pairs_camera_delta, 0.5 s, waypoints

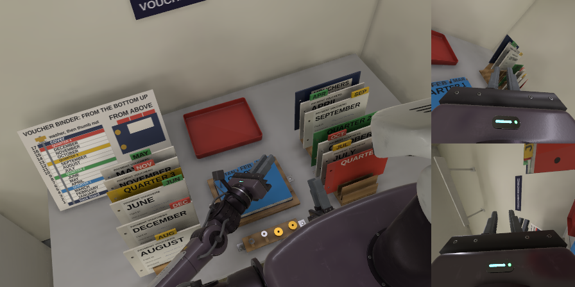R 259 105 899, -33 -95 -1, -12 3 99, 25. L 143 45 959, 59 -68 45, 59 -3 -81, 16. Base. Camera 1034, -9 -57 -82

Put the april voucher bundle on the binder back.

R: position x=+0 y=+0 z=+0 rotation rx=+0.0 ry=+0.0 rz=+0.1 | L: position x=+46 y=-109 z=+24 rotation rx=+5.1 ry=-4.7 rz=+42.2 | base forward=+0 left=+0 turn_left=+0.0
